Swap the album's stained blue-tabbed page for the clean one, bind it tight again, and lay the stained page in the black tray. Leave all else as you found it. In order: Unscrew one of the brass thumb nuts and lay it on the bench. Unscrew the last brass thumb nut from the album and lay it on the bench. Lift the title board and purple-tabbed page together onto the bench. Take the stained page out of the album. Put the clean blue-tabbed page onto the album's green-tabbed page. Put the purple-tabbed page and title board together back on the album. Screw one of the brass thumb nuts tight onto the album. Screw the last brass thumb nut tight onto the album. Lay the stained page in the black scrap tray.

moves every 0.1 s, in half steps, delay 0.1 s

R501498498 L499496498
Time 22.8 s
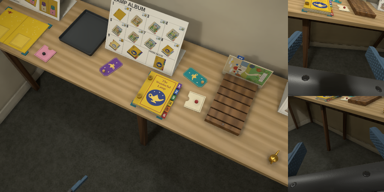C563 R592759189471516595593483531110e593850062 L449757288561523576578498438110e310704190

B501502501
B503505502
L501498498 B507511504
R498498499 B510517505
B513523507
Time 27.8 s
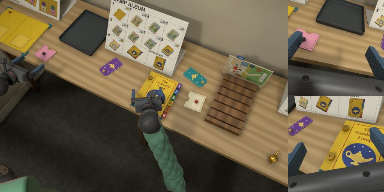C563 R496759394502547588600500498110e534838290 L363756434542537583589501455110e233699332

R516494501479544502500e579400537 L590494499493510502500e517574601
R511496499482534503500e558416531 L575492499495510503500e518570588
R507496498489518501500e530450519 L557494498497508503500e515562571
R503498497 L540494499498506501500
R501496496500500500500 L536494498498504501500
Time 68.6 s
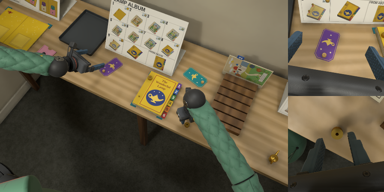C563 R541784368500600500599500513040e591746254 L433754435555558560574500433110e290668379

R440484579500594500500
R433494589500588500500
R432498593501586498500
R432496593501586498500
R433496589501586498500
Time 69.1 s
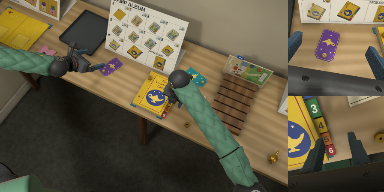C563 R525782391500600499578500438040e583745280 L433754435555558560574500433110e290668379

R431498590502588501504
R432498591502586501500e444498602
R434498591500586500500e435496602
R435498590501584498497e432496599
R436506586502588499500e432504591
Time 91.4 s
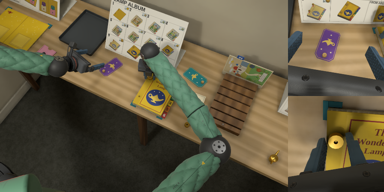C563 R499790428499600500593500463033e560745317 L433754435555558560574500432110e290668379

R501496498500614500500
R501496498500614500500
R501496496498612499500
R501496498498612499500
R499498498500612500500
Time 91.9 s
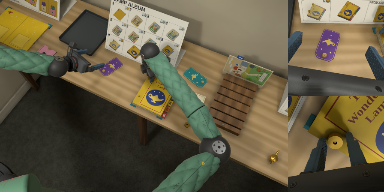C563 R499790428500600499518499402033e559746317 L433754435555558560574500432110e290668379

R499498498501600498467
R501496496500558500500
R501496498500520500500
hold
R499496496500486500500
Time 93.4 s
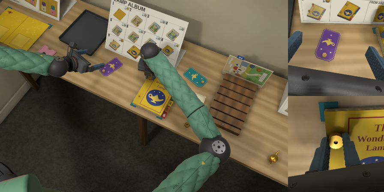C563 R499790428500600500600500490022e559745317 L433754435555558560574500432110e290668379

R499496498500386500500
R499496498499386502500
R499496498499388502500
R499496496499388502500e493498509
R499496496499386502500
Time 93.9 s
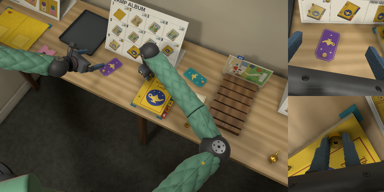C563 R499790428500600500562500579022e559745317 L433754435555558560574500432110e290668379

R499496496499386502500
R499496496499388502500
R497496495499386502500
R497496495499386502500
R497496495499388502500
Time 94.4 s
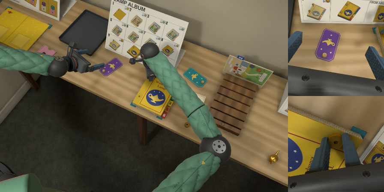C563 R499790428500600500465500594022e560744317 L433754435555558560574500432110e290668379

R497496495499388502500
R497496495498388501500
R498496493498386499500
R498496493500386500500
R500496494498388501500
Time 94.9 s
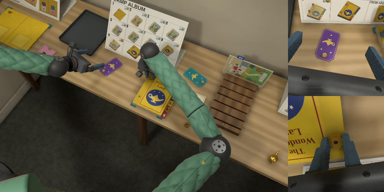C563 R499790428500600501402500520022e560744317 L433754435555558560574500432110e290668379

R500496494498392499500
R500496494500422500500
R500496494500466500500
hold
hold
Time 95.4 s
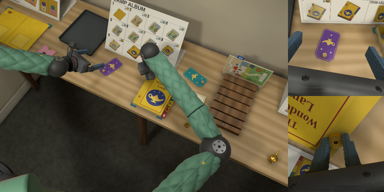C563 R499790428500600501406500467022e560744317 L433754435555558560574500432110e290668379

R500496494498500499514
R500496494498500499511
hold
hold
R501500498500518500500
R501500498500558500500
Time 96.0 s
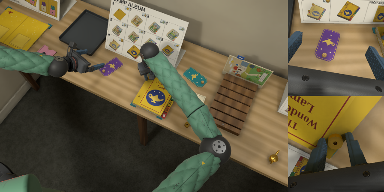C563 R499790427500600500405500468033e560744317 L433754435555558560574500432110e290668379

R501498498500594500500
R501496498500610500500e493502509
R501496498500610500500
R501496498500612500500
R501498498500614500500
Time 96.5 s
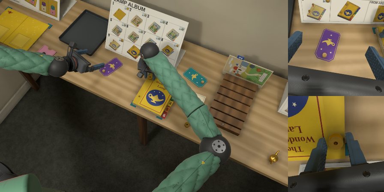C563 R499790428500600499414500550033e559744317 L433754435555558560574500432110e290668380

R501498498502612501500
R501496496502612501500
R501496496500610500500
R501496498500614500500
R501498498500612500500
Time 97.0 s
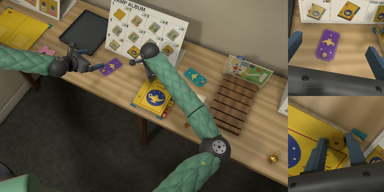C563 R499790428500600500497500600033e559745317 L433754435555558560574500432110e290668380

R501496498500610500500
R501496498500612500500e494502507
R499496498500614500500
R501496496500612500500
R501498496500612500500
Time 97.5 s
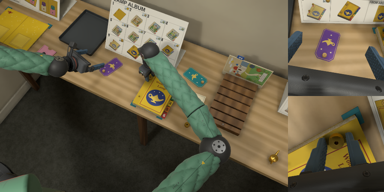C563 R499790428500600500582501557033e559745317 L433754435555558560574500432110e290668380

R501498498501614498500
R501496498501614498500
R501496498500614500500
R501496496500612500500
R499498498500612500500
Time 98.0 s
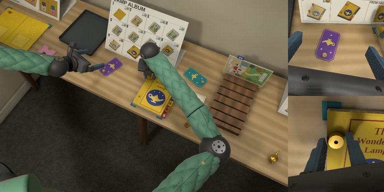C563 R499790428500600500592500460033e559745317 L433754435555558560574500432110e290668380

R499496498500610500500
R501498498500610500500e494502507
R501496498500612500500
R501496498500604500467
R501496496500564500500
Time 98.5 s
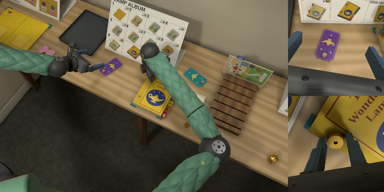C563 R499790428500600500517500401033e559745317 L433754435555558560574500432110e290668379

hold
hold
R501496496500500500500
hold
R501498496500490500500
R501496496500450500500
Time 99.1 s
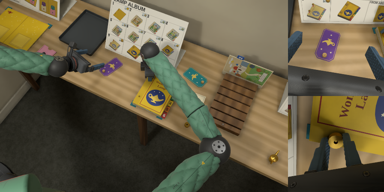C563 R499790428500600500500500400024e560745317 L433754435555558560574500432110e290668379

R501496496500410500500
R501496496500390500500
R501496496500386500500
R501496496500388500500
R501496498500388500500
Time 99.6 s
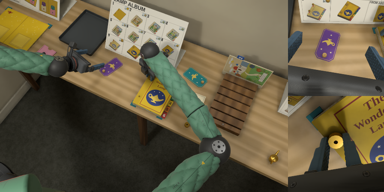C563 R499790428500600500579500438024e559745317 L433754435555558560574500432110e290668379

R501496498500388500500
R499496498502386501500
R499496498502388501500
R499496498500388500500
R499496498499388502500
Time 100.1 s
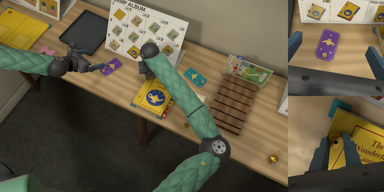C563 R499790428500600500594500533024e559745317 L433754435555558560574500432110e290668379

R499496498499388502500
R499496496500388500500
R499496496499386502500
R499496496499386502500
R499496496500388500500
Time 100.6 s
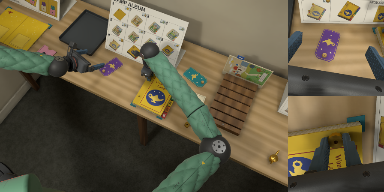C563 R499790428500600500522500598024e560745317 L433754435555558560574500432110e290668379

R499496496500388500500
R497496495499388502500
R497496495499390502500e493502509
R497496495500390500500
R499496496500386500500
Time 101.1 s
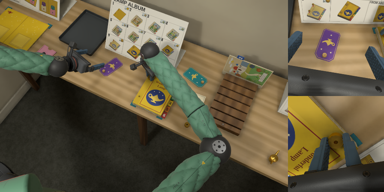C563 R499790428500600501430500572024e560744317 L433754435555558560574500432110e290668379

R499498496498386499500
R500498494498388501500
R500498494498386499500
R500496494500392500500
R500478494500428500500
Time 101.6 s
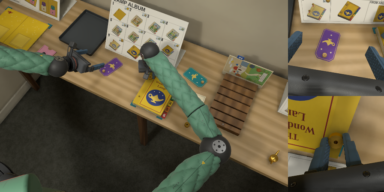C563 R499789428500600501402500479024e560744317 L433754435555558560574500432110e290668379

R500458494
R499460496498494499500
hold
hold
R502498499
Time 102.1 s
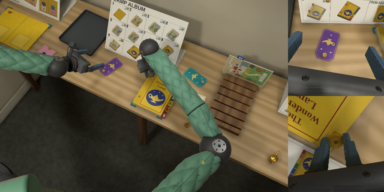C563 R499784428500600500406500467024e559741317 L433754435555558560574500432110e290668379

R506496493500502500500
R524496467500518500500
R549496437502536501500
R565496419501546502500
R568494415499550502500
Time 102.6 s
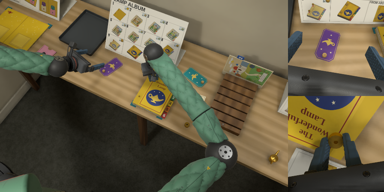C563 R507784417500600501401500487024e568742307 L433754435555558560574500432110e290668379

R563496416498548499500e551500425
R563496418498548499500
R565496417500548500500
R565496419500548500500
R568498415500550500500
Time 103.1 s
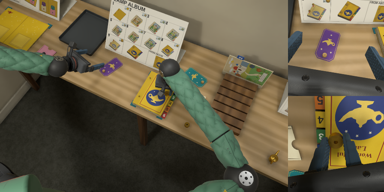C563 R523783396501600501405500530024e581742284 L433754435555558560574500432110e290668379

R563498418499548502500
R559510423499550502500
R553524432498550501500
R536546454498548499500
R516560480500540500500e505522483
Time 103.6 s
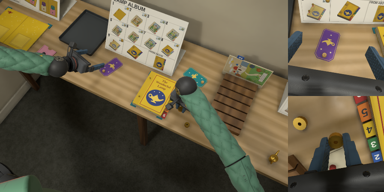C563 R537788379500600500427500568024e588745264 L433754435555557560574500432110e290668379

R504550495500524500500
R501524498500510500500
R499506498
hold
hold
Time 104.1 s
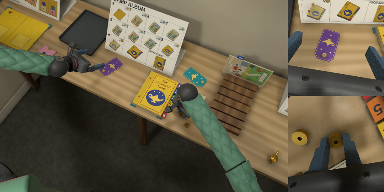C563 R537796378500600500435500576024e589747263 L433754435555558560574500432110e290668380

hold
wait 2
R498498499
R496498499
hold
hold
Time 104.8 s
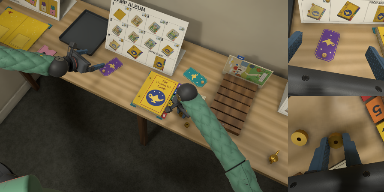C563 R537796378500600500435500576024e589747263 L433754435555558560574500432110e290668379

hold
R500496500500500500516
hold
hold
R499498498
R499492498
